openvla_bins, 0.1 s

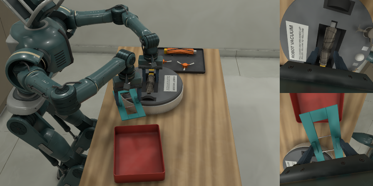R -49 30 1421, 3 79 62, -97 18 -19, 83. L 52 -67 1613, 2 78 62, -100 -5 9, 49. Base. Camera 1036, -3 -79 -62

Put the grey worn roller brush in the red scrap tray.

128 128 128 128 128 128 169 127 134 133 127 128 128 113 128 128 128
